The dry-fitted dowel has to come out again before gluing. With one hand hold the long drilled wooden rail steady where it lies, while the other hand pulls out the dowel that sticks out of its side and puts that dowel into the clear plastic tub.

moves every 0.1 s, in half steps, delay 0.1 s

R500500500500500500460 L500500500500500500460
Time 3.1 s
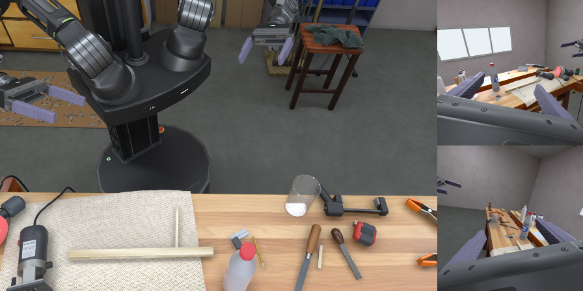C552 R424657394595507471477457413110e360635496 L543657450462507408413532538110e521607565

R502502496501500502460 L500502493501500502460
R503504491502500506460 L499508484503498501460
R503510479503502512500 L496516469507494500500
R503518469508504519460 L491526451513492501460
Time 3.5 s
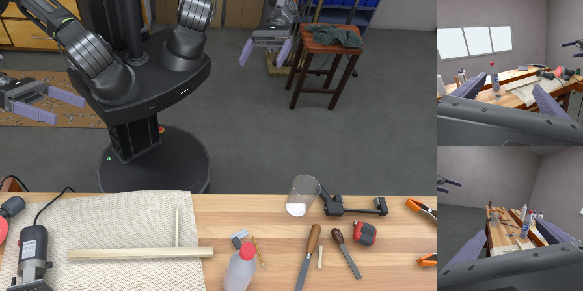C552 R425658391595512471478457412100e360632494 L543659446464509407412531537093e522606563

R506522459511504526460 L483534432518490502460
R507526449511504531460 L473540419521486503460
R510528444513504533466 L467546416522484504460
R514528442513504533500 L461546418522486504466
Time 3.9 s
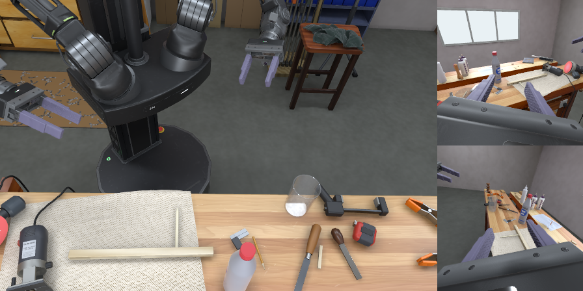C552 R426664381589535470485461409064e363620483 L537667430472522407409524533057e524601552

R520532438511504534500 L456546421522486504500
R525534434511502534500 L451546425524484503500
R534540433513500533500 L446548428524484503500
R540546431514500531500e551448395 L444546432522484504500
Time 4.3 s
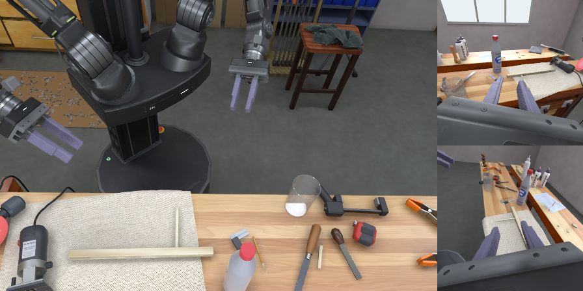C552 R432672367577559474494467406048e371606464 L527677413481538409405516527032e519593532

R546552430513498530500e562454389 L442546433522484504500e434478400
R551554433511496526500 L440546434524486503500e422484401
R560558442512496518500 L440546437523486501500
R568558454512498507500 L439546440521486503500
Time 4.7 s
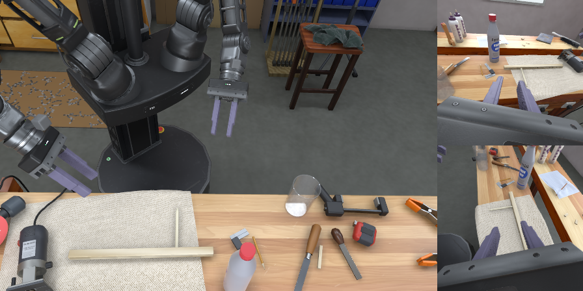C552 R444684352565575484502477403048e388597439 L514688398489553416402509518032e504590510

R572558460509498499500 L439548443521486505500
R574558464508498497500 L438550445522484504500
R574560464511498498500 L441554446521484503500
R573560465512500499500 L441556446521486503500
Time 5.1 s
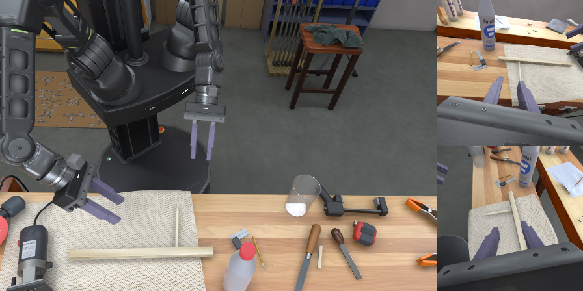C552 R460697344565576492505485401048e417598419 L501700385497566425400504508032e490594494

R568564465511500502500 L446562450522486504500
R568568468512500507500 L453566452522486504500
R558568472511500509500 L461564457519488504500
R544562479511500512500 L472560463517490503500
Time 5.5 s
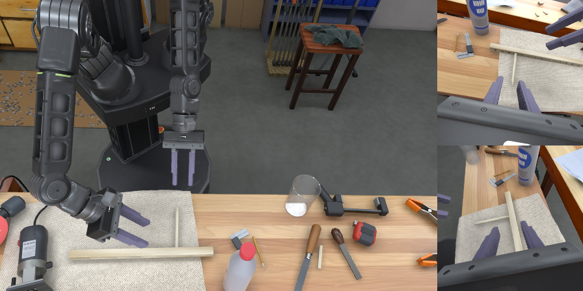C552 R475713336561579500506495400048e434610406 L490714374502578437400501498032e489603478

R529548490508502512500 L484546477511492502500
R519532496505500507500 L494530487507496500500
R510514500501500504500 L497514495503498501500
R501504502
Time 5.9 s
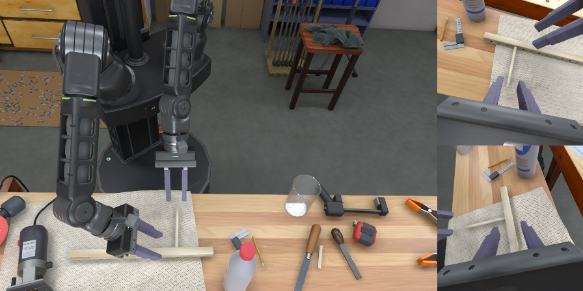C552 R479721334556583504506500400048e441616402 L488722369504582443400500494032e491608470

hold
hold
hold
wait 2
R499494503 L502496503
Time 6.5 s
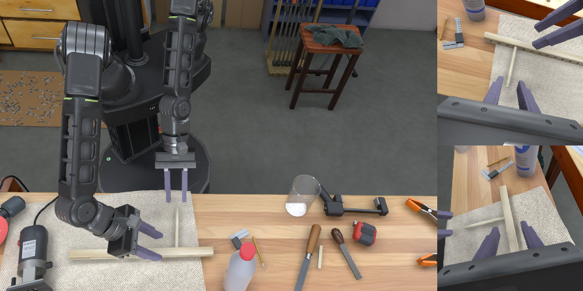C552 R479721334556583503506500400048e441616402 L488722369504582442400500494032e491608470

hold
hold
R502500503
R506506505 L499506498
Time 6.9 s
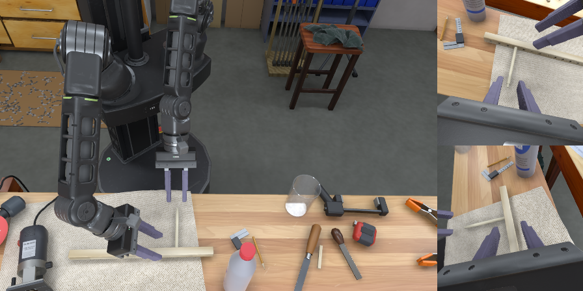C552 R479721334556583503506500400048e441616402 L488722370504582442400500494032e491608471

R510514508 L498516494
R519526506 L500528486502502499500
R526538506 L501534480
R526538506500500500500 L503534479
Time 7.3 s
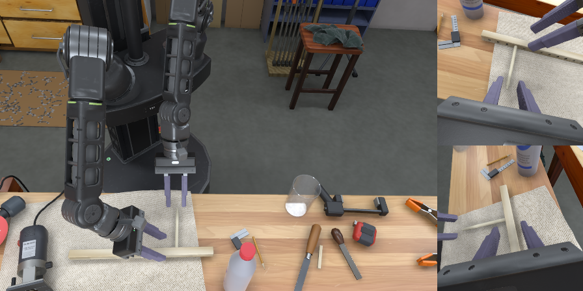C552 R483727335556583503506500400048e443618400 L488728366504582443400501495032e491613466

R519528504500500500460 L500526483498500501468
R514518503500500500460 L499518488
R511512505500500500460 L501512494
R505504504500500500460 L501504497
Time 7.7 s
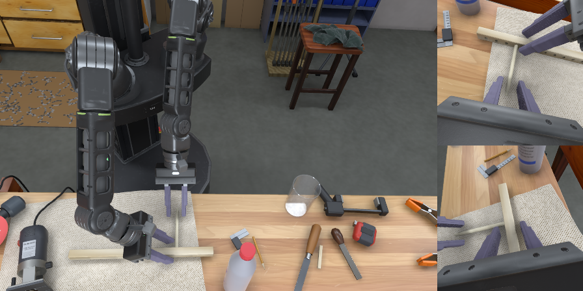C552 R487732336556583504506501400036e445622399 L488733363503582443400500495023e490617462

R502500503500500500464
hold
hold
hold
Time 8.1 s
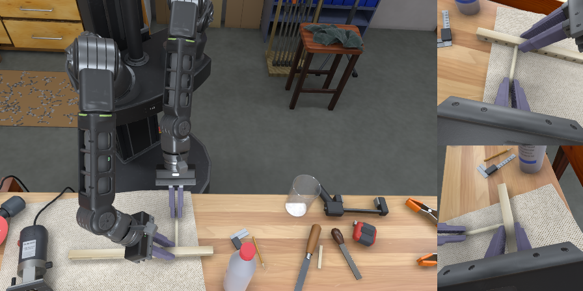C552 R487732336556583504506501400021e445622399 L488733362503582443400500495008e490617462

hold
hold
L501498512
L501496519
